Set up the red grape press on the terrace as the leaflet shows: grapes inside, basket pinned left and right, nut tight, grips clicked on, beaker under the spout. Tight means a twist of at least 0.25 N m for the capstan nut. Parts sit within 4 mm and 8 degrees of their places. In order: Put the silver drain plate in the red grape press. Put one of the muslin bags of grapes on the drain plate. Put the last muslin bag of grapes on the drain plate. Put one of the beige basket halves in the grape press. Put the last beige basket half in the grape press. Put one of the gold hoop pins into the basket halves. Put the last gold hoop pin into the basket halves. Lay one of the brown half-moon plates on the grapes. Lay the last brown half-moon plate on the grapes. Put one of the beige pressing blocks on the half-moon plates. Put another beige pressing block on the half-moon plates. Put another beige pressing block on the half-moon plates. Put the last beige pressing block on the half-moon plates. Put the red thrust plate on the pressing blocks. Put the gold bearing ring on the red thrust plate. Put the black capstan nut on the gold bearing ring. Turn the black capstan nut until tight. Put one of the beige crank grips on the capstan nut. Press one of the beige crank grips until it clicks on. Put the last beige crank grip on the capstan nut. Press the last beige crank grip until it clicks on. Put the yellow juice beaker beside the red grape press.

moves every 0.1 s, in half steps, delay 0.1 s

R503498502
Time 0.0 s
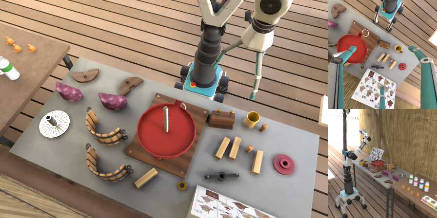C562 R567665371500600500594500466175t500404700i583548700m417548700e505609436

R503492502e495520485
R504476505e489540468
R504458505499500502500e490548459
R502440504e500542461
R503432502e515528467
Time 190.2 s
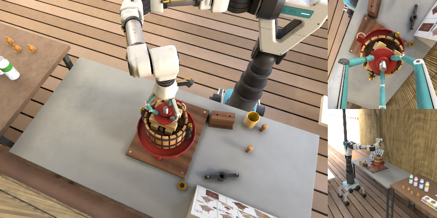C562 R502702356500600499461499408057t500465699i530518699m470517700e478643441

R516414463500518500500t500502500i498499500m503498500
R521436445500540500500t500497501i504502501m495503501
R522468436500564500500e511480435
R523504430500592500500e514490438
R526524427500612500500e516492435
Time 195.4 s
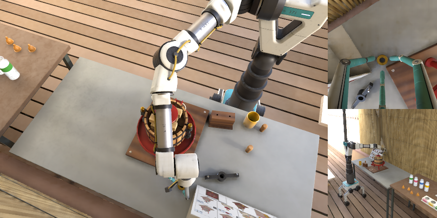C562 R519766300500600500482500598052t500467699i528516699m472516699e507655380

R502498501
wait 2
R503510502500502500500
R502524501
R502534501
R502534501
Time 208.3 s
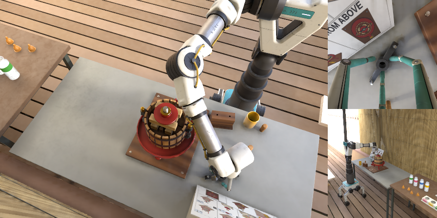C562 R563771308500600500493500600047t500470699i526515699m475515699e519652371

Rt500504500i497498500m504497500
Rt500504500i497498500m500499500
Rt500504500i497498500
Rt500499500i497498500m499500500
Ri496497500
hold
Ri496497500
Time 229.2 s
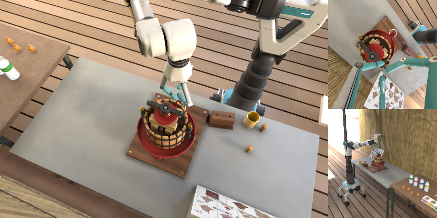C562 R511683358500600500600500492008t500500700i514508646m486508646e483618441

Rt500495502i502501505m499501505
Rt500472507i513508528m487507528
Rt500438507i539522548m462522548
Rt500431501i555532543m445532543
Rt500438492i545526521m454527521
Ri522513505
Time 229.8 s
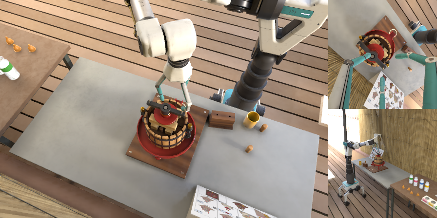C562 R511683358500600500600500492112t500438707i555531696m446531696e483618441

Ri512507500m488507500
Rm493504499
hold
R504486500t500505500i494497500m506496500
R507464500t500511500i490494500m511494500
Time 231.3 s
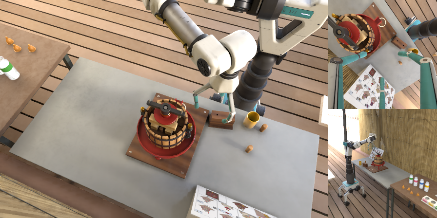C562 R548688350499600500600501495105t500441700i552530700m450529700e493607417

R607622481499496497500t500512500i490494500m510494500e545524399
R603626480499496497500t500512500i490494500m511494500
R603626480t500512500i489494500m511494500
R602626482498496499500t500512500i489494500m511494500
R603626480t500512500i489494500m511494500
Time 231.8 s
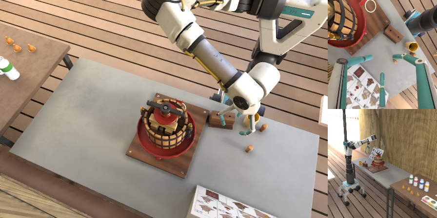C562 R570714345499600501600501498066t500461700i535520700m467519700e504612394

R602626482498496499500t500506500i490494500m505497500
R602626482t500506500i495497500m504497500e582568407
R597624482t500504499i497498499m504498499e589570414
R581610486t500511497i490494496m513493496e576568432
R555592491t500501500i499500500m501500500
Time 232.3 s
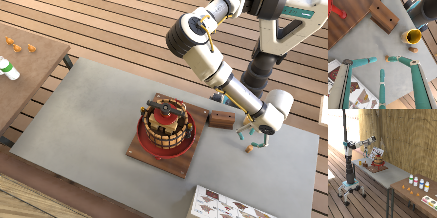C562 R592741340499600501600501500039t500474700i523513700m477513699e522625372

R527564498t500497501
R510532499i505503502
hold
hold
Rm499500500
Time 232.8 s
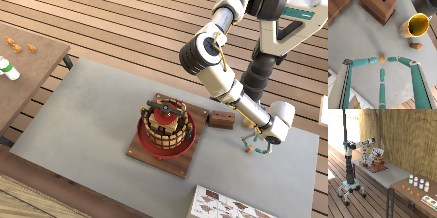C562 R598754339500600500600500500037t500475699i522513699m479512699e529634366

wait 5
R500500500
hold
hold
hold
R502516504
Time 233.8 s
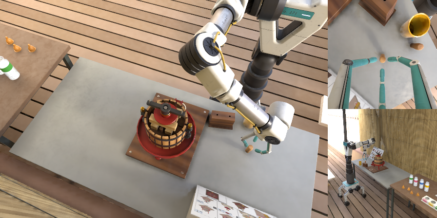C562 R598755339500600500600500500038t500475699i522513699m478512699e528634366

R502536504
R502550504
R503548502
R504532500
R503516502
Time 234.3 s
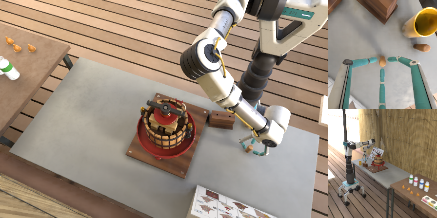C562 R598762339500600500600500500038t500475699i522513699m478512699e530638364

hold
hold
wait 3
Rt500505500i496497500m504498500
hold
Rt500505500i496497500m504498500
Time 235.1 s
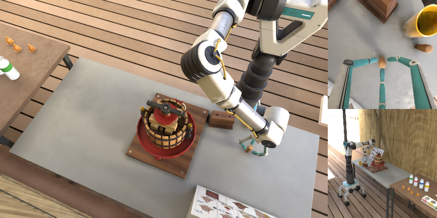C562 R598764339500600500600500500033t500478699i520511699m480511699e530640364

Rt500505500i496498500m504498500
Rt500505500i496498500m504498500
Rt500505500i496498500m504498500
Rt500499500i499500500m504497500
Rt500503499i495497498m505497498
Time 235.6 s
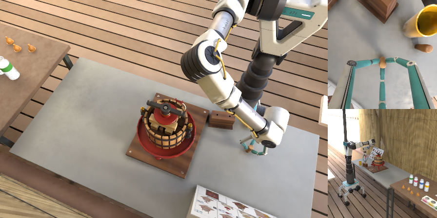C562 R598764339500600500600500500022t500484700i515509700m485509700e530640364

Rt500508497i490494496m509495496
Rt500510497i489494496m510495496
R502486501
R499464502t500507498
R485432502m509494497
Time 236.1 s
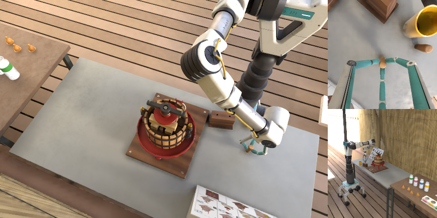C562 R598763339500600500600500500020t500485699i514508699m486509699e530640364

R458406507500498500500
R430390512e422424563
R407384514500496500500
R399384516500496500500
R396384514502494501500
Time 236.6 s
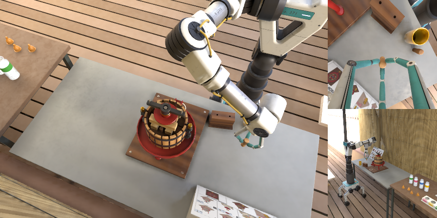C562 R586743341500600499600500501020t500485699i514508699m485508699e519627373

R396384514502494501500
R396384514502492501500
R396384514
R396384517502494501500e437468609
R396384514502494501500e445472607
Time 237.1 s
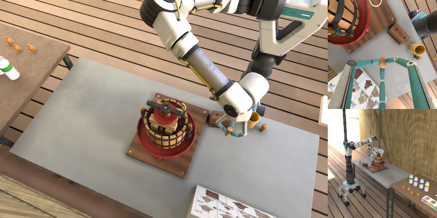C562 R563719344500600499600500506020t500485699i514508699m485508699e500617396

R396384514501492503500e454474603
R396384514
R396384514501494503500
R396382514502494501500
R395384516502494501500
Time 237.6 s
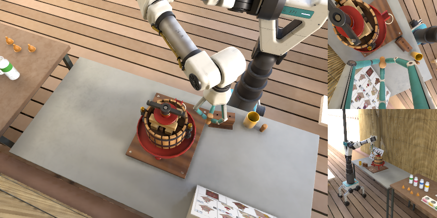C562 R540694346500600499599500511020t500485699i514508699m485508699e490611418

R397394515502494501500
R403414514e488496556
R421446511
R446484507
R472508504
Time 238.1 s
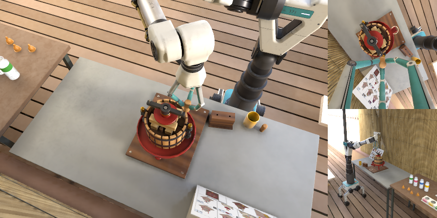C562 R519676349501600500599499514020t500485699i514508699m485508699e487611431

R489512503
hold
hold
hold
hold
Ri491493497m510495497
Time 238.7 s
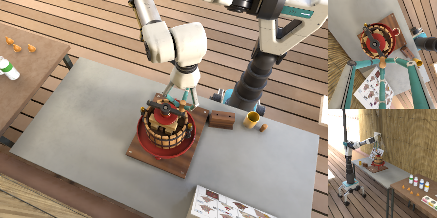C562 R516678350500600500599500514020t500485699i514508699m485508699e486612433

hold
hold
R503500502498498499500
R502502501498498496500
R502508501496500495500
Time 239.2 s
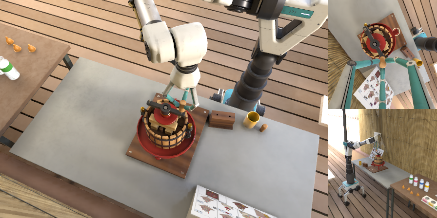C562 R516678349500600500599500514020t500485699i515508699m486509699e486612433

R502512501
R503516502i489494496m509494496
R503518502500500500500
R503518502
R503516502
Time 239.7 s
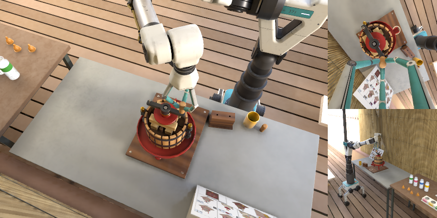C562 R516681349502600498599498514020t500485699i515508699m486508699e485614434

R503510502
hold
hold
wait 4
Rt500504499i495497498m505497498
Rt500501500i500500501m500500501
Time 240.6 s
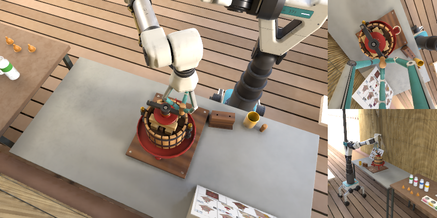C562 R516684350502600498599498514020t500485699i515508699m486508699e485615434

Rt500499500i501500500m499500500
Rt500498500i501501500m499501500
Rt500498499i502501499m499501499
Rt500497500i502501500m498501500
Rt500495500i504502500m496502500
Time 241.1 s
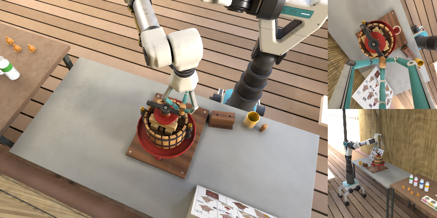C562 R516684350502600498599498514024t500482699i516509699m484510699e485615434

hold
hold
hold
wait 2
R503490499
R503478499
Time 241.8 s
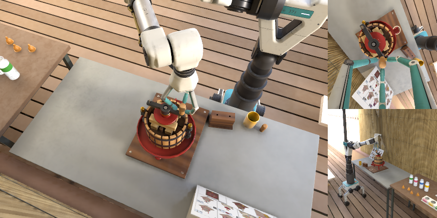C562 R516684350502600498599498514033t500477699i520511699m480512699e485615434

R503468499
R503462502
R503468502
R503478502
hold
